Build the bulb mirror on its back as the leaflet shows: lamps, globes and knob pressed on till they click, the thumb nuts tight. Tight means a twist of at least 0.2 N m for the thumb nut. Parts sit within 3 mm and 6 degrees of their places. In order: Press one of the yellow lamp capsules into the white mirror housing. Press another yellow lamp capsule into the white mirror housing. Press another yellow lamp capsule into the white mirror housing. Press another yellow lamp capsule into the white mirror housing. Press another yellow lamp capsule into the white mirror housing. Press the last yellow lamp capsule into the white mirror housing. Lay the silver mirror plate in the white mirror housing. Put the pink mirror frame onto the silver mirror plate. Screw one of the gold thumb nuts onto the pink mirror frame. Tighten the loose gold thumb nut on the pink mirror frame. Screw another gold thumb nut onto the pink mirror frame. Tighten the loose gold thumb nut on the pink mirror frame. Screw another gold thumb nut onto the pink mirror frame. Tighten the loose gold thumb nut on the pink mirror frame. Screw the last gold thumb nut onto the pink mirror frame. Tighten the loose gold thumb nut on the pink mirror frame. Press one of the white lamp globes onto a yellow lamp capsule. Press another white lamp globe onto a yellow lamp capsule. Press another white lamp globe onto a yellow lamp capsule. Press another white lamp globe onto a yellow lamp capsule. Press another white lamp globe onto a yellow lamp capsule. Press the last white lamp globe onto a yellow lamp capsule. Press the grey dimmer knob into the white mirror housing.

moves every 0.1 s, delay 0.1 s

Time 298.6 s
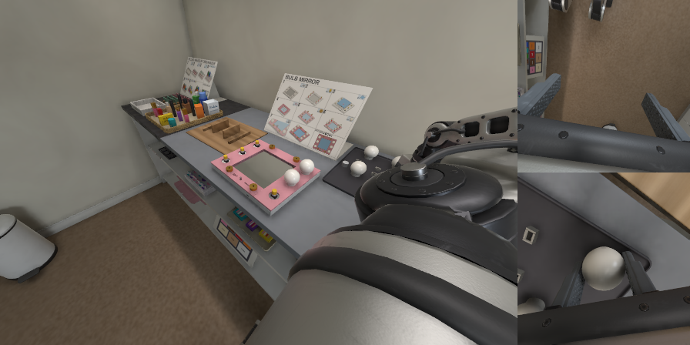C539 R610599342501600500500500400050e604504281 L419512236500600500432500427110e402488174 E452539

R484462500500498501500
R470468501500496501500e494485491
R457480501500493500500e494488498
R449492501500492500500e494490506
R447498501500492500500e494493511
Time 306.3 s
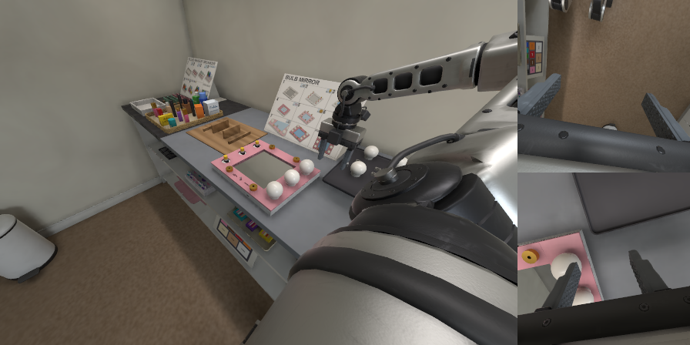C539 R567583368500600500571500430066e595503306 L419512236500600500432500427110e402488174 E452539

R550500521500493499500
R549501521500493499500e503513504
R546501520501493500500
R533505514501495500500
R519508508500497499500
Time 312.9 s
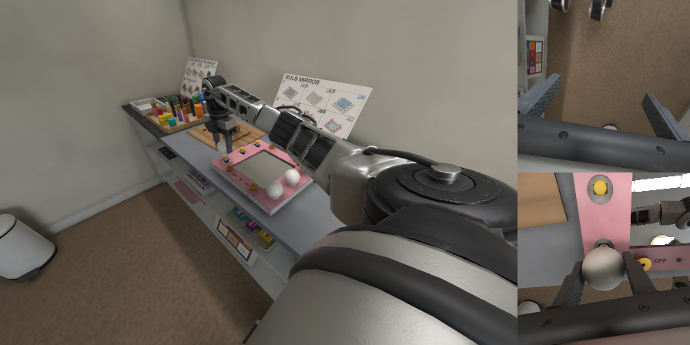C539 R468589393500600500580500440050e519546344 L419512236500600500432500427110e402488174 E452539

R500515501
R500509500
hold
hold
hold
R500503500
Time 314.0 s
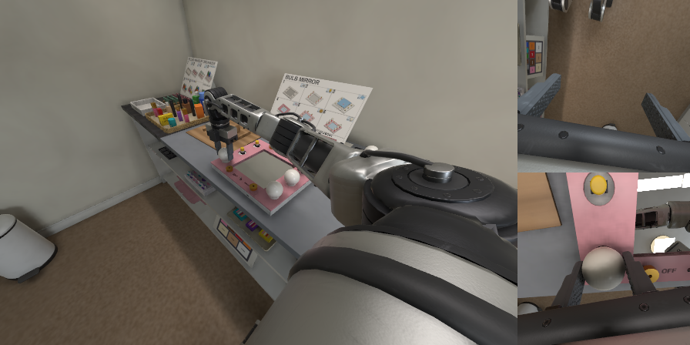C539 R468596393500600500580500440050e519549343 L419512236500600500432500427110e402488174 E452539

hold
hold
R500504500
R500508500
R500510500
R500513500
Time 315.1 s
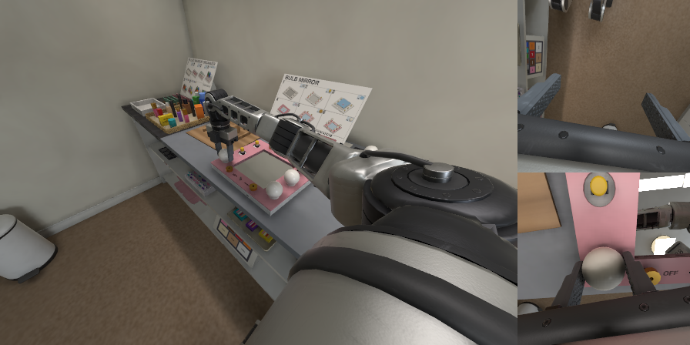C539 R468597393500600500580500440050e519550343 L419512236500600500432500427110e402488174 E452539

R499499499
hold
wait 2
R499499499500500500516
R499500499
hold
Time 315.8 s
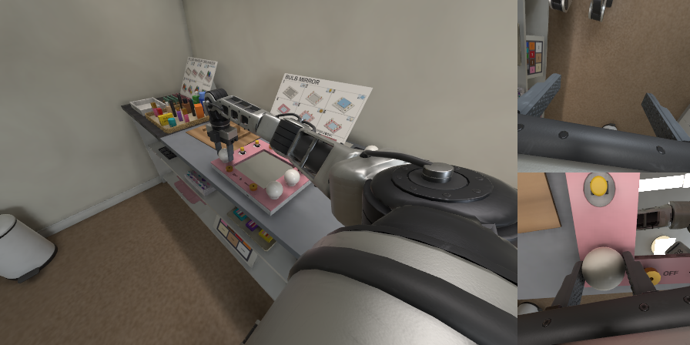C539 R468597393500600501580501440066e519550343 L419512236500600500432500427110e402488174 E452539

hold
hold
hold
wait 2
R500491500
R500479500
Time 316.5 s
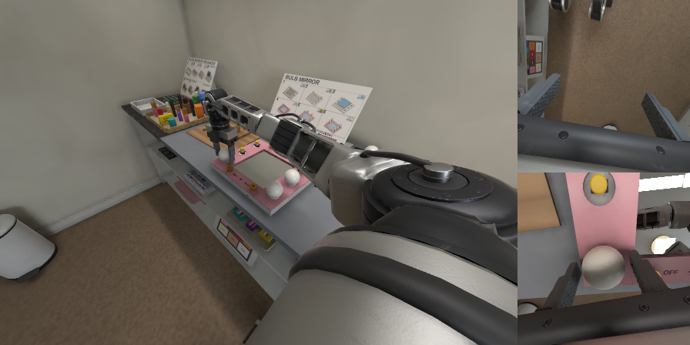C539 R468597393500600500580500440066e519549343 L419512236500600500432500427110e402488174 E452539

R501465500
R501457500
R504453501
R510454501500500499500
R524461503501500499500
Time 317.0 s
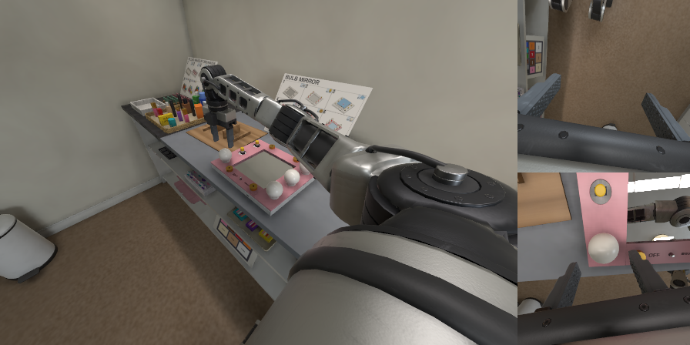C539 R469576393500600501580500440066e519539345 L419512236500600500432500427110e402488174 E452539

R537470504502500498500e531488506
R547484505502500498500e544490506
R552494505503500498500e552493503
R555500505503500498500e551497500
R555500505502500498500e546500496
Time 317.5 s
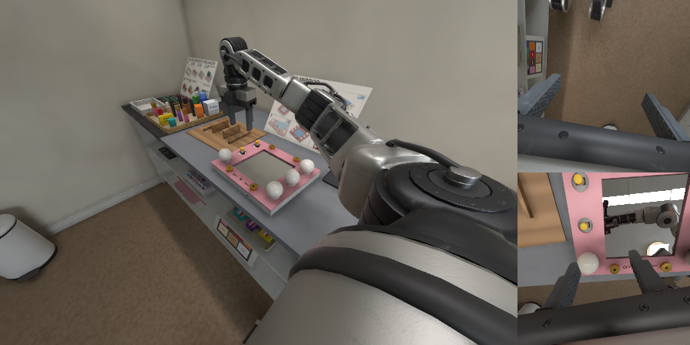C539 R491565395503600506580501440066e542535346 L419512236500600500432500427110e402488174 E452539

R554500506502500497500e542499493
R554500506503500497500
R554500506503500498500
R555500505502500498500
R555500505502500497500
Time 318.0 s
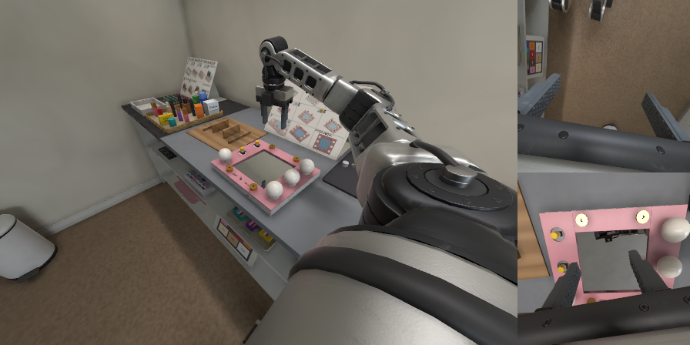C539 R520565398507599511580501440066e564534341 L419512236500600500432500427110e402488174 E452539

R554500506503500497500
R554500506503500498500
R555500506503500498500
R555500505503500498500
R554500505503500498500
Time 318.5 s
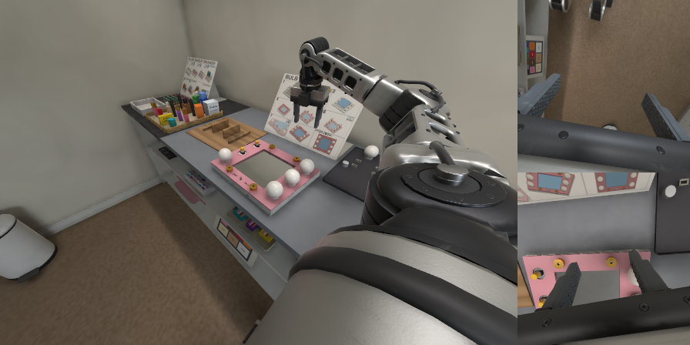C539 R553565401512598516580500440066e580531332 L419512236500600500432500427110e402488174 E452539

R554499506503500497500
R554500506503500497500
R554500506503500498500
R555499505504500498500
R555499505504500497500
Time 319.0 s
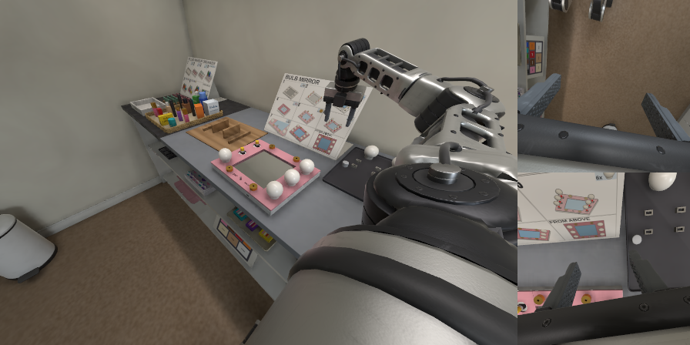C539 R579565404515597521580500440066e589528323 L419512236500600500432500427110e402488174 E452539

R554500506503500497500
R554500506503500498500
R554501506503501498500
R552509505503501497500
R546520505503500497500
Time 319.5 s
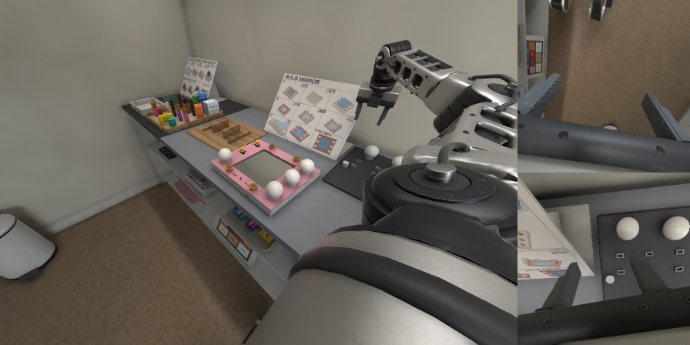C539 R611567406520594526580500440066e591527321 L419512236500600500432500427110e402488174 E452539

R533533504
R518541503502500499500
R507537502
R502526500
R499513499
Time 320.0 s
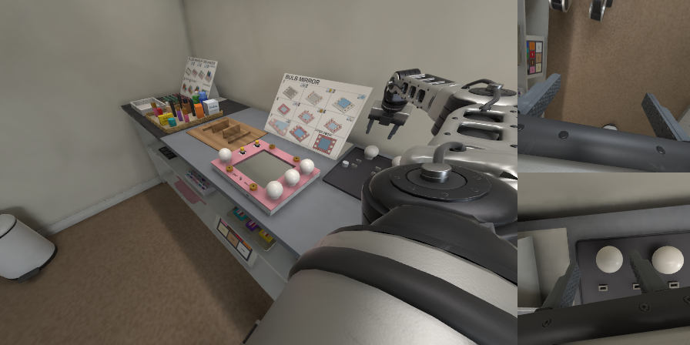C539 R621583407522593529580500440066e591529322 L419512236500600500432500427110e402488174 E452539

hold
hold
hold
R500507500
R501514500
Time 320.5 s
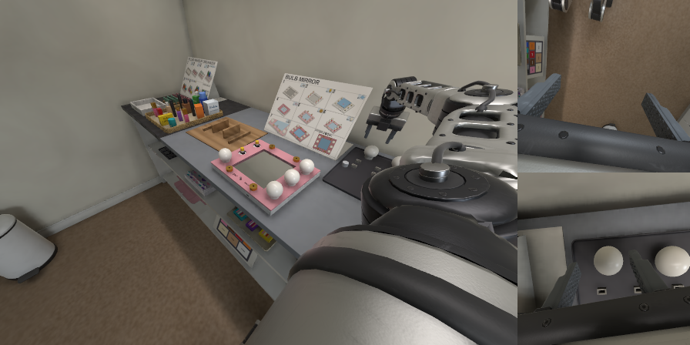C539 R620585407522593529580500440066e591529322 L419512236500600500432500427110e402488174 E452539

R501522499
R501526498
R501525499
R500521500
R500517500
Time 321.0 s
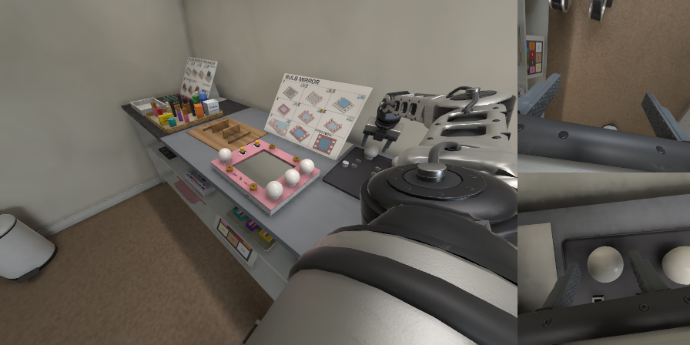C539 R621597407522593529580500440066e589530323 L419512236500600500432500427110e402488174 E452539

R500514500
R500508500
hold
hold
R500500500500500500460
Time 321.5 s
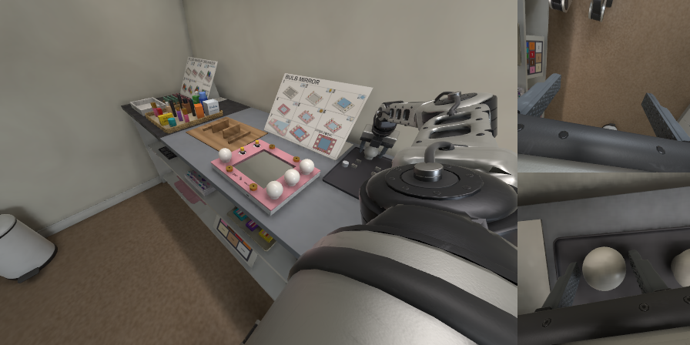C539 R621602407522593529580500440066e588531325 L419512236500600500432500427110e402488174 E452539

R500500500500500500460
R500500500500500500460
R500500500500500500490
R500500500500500500490
R500500500500500500490
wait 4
R500490500
R500478500
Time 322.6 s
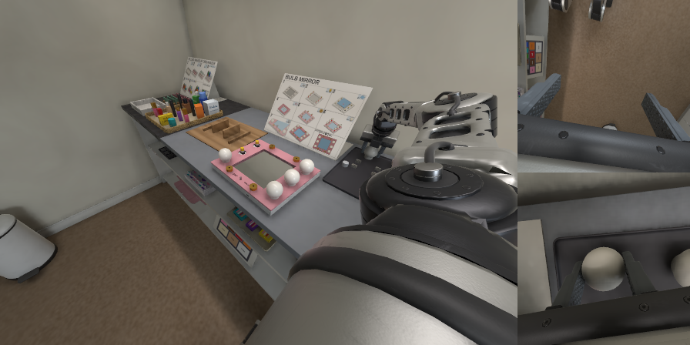C539 R621600407522593529580500440049e589531324 L419512236500600500432500427110e402488174 E452539

R500465500
R500456500e507496493
R500452500e505497495
R500451500e502498499
R496451501
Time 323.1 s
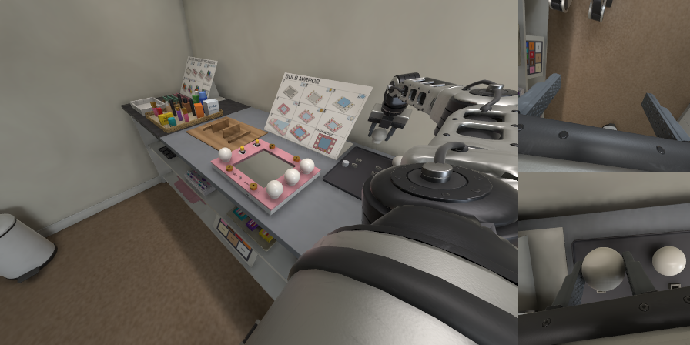C539 R621578407522593529580500440049e592529321 L419512236500600500432500427110e402488174 E452539

R490454502
R477461503499499500500
R464471505
R452484507500498500500
R447494507
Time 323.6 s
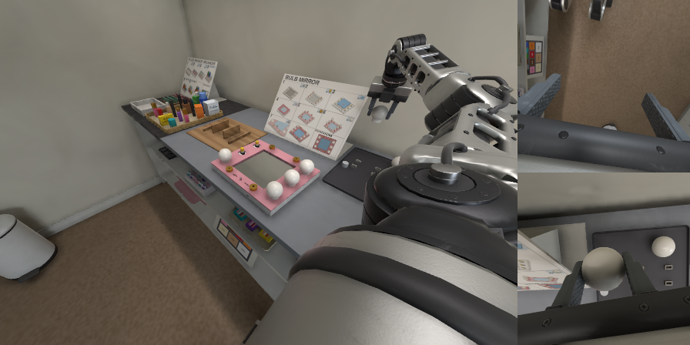C539 R607560409521593529581500441049e589528324 L419512236500600500432500427110e402488174 E452539

R445499507500498500500
R444501507
R444501507499498500500
R445500508
R445500507500498501500
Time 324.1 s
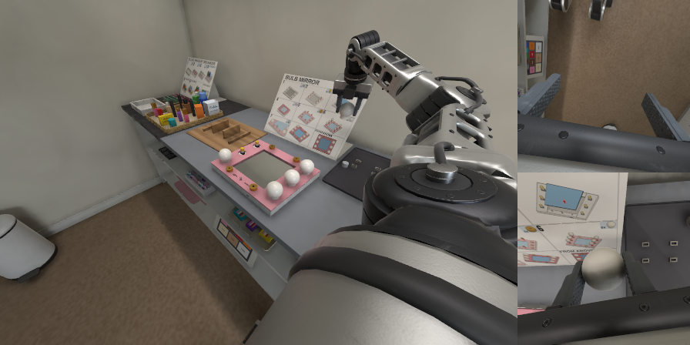C539 R577559413521593529582499443049e582531330 L419512236500600500432500427110e402488174 E452539

R445500507
R446500507500498500500
R446500507500498500500
R446500507500498500500
R446500507
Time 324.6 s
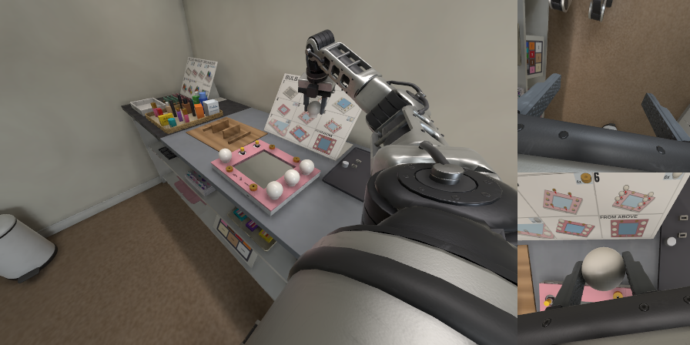C539 R548559417519594530584500446049e567534340 L419512236500600500432500427110e402488174 E452539

R445500507500498500500
R445500507
R446500507501498500500
R446500507
R446503507501498500500
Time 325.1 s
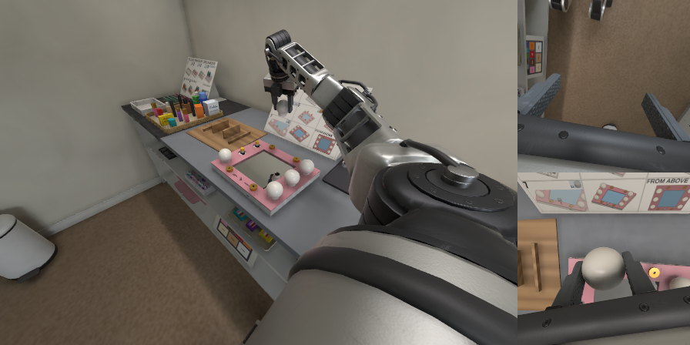C539 R519559421518593531586500448049e544534346 L419512236500600500432500427110e402488174 E452539

R448510507
R458524506500499500500
R469538504500499500500
R484548502
R494549501
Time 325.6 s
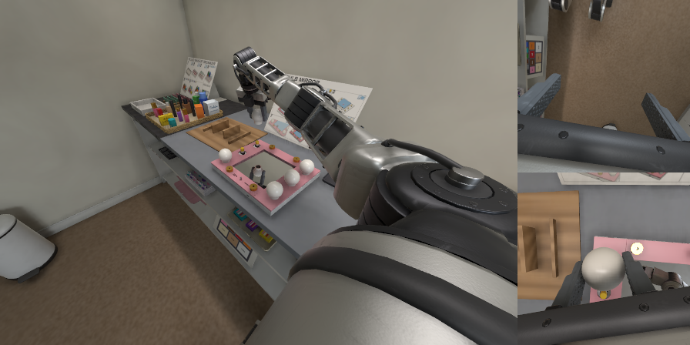C539 R499574423518593531587500450049e527537346 L419512236500600500432500427110e402488174 E452539

R500540500
R500526500
R500512500
R500504500
hold
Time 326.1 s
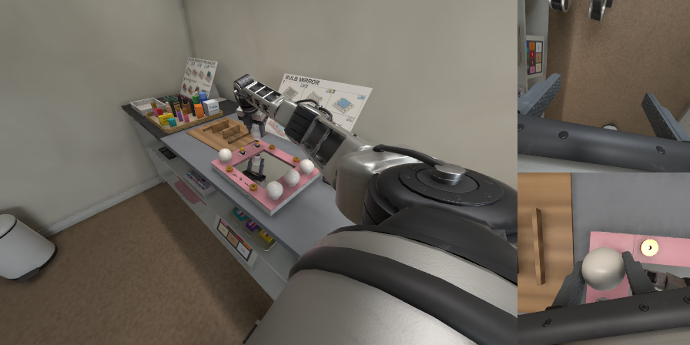C539 R499587423518593531587500450049e528543346 L419512236500600500432500427110e402488174 E452539

hold
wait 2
R500507499
R500514499
R501516499
R500514500
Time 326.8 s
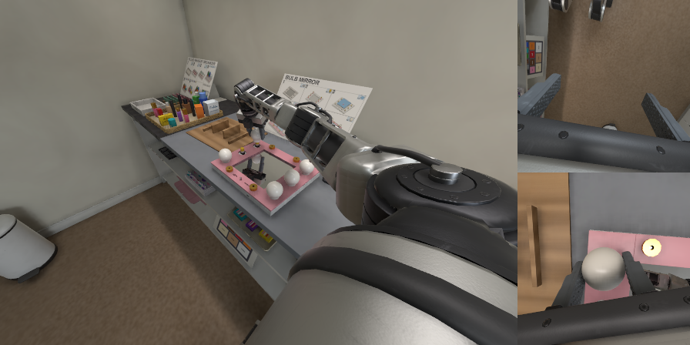C539 R499591423518593531587500450049e529545345 L419512236500600500432500427110e402488174 E452539

R500509500
hold
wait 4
R500499500
hold
hold
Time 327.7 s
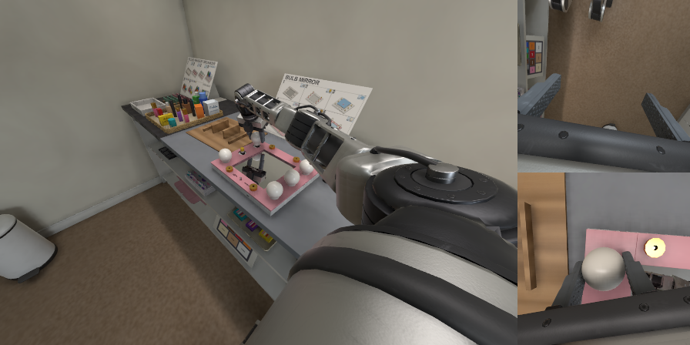C539 R499594423518593531587500450049e529546345 L419512236500600500432500427110e402488174 E452539

hold
R500502501
R501505501
R500506500
R500506500
hold
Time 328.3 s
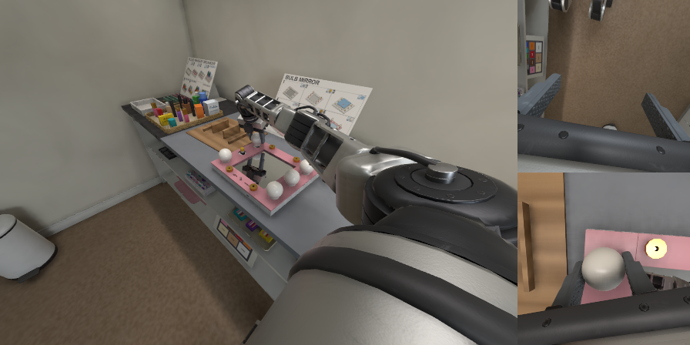C539 R500596423518593531587500450049e528546345 L419512236500600500432500427110e402488174 E452539

hold
hold
R500505500
R500509500
R500511500
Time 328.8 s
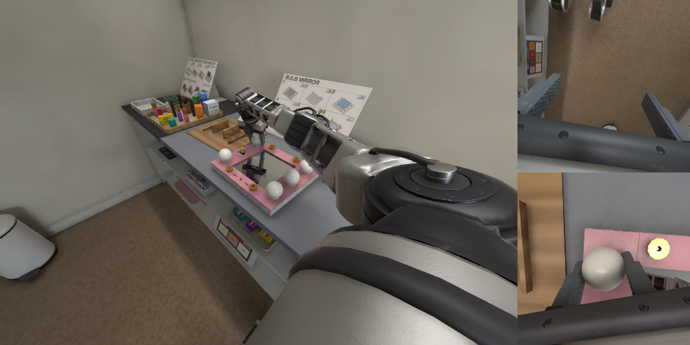C539 R500597424518593531587500450049e528547345 L419512236500600500432500427110e402488174 E452539

R500512500
R500513500
R500512500
R500507500
R500502500
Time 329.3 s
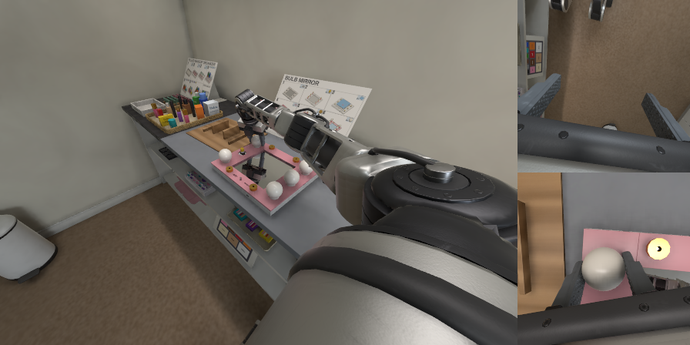C539 R500597424518593532587500450049e528547345 L419512236500600500432500427110e402488174 E452539

R499499500
R499498500
R499497500
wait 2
R499498500500500500517
R499499500
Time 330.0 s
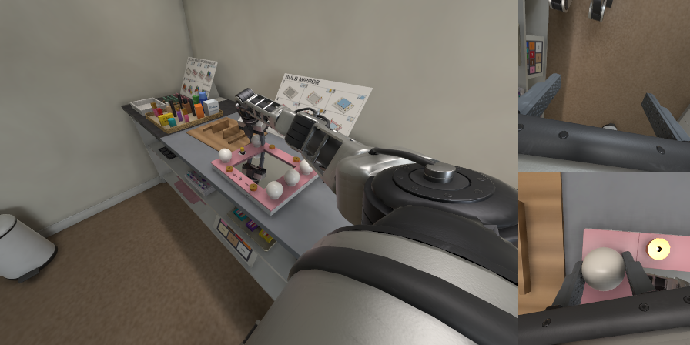C539 R500597423518593531587500450054e528547345 L419512236500600500432500427110e402488174 E452539

R500501500499500500500
R501501500
hold
hold
hold
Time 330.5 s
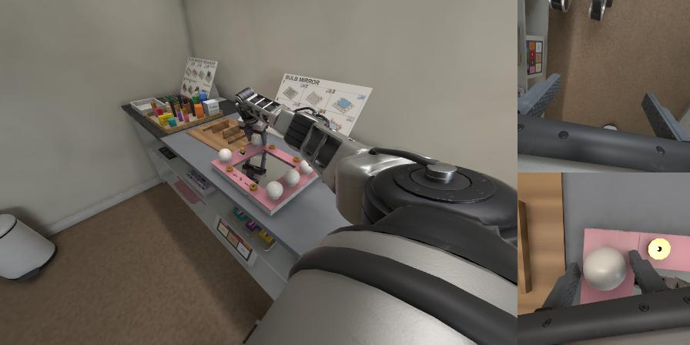C539 R500597423518593531587500450066e528547345 L419512236500600500432500427110e402488174 E452539

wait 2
R500491500
R501480500
R504467499
R511463497
R528474493
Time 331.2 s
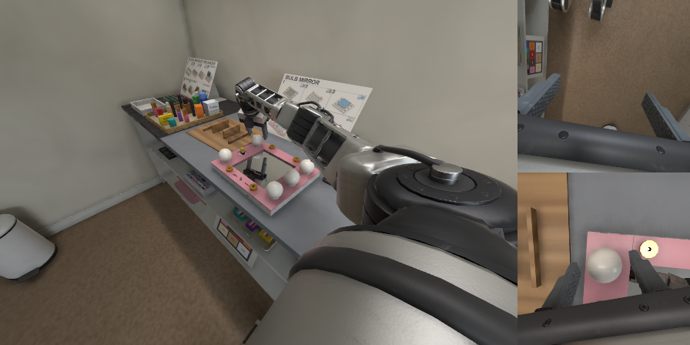C539 R503583422518593531587500450066e532542346 L419512236500600500432500427110e402488174 E452539

R545491489499500501500
R553500486498500501500
R553501486
R552501486498500500500
R553501486498500501500
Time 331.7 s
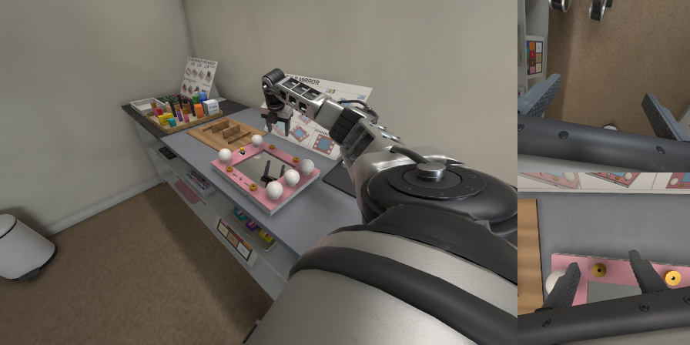C539 R530582415517594529587500450066e560543342 L419512236500600500432500427110e402488174 E452539

R553501486498500501500
R553500486
R552500486498500501500
R552500487
R552500487
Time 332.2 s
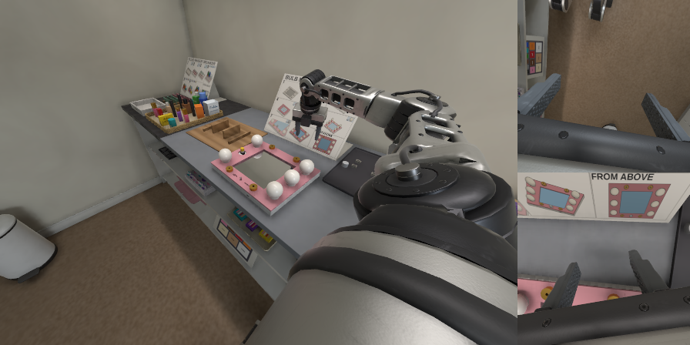C539 R556583408515595527587500450066e582532330 L419512236500600500432500427110e402488174 E452539

R553500486498500500500
R553500486498500501500e521478477
R552500487
R552500487499500501500
R553500486
